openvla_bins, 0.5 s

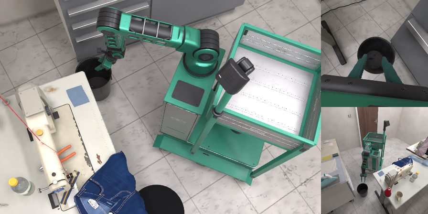R -376 -258 2123, -54 17 82, 25 -90 36, 50. Camera 2373, 7 -35 -93

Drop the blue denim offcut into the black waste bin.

done
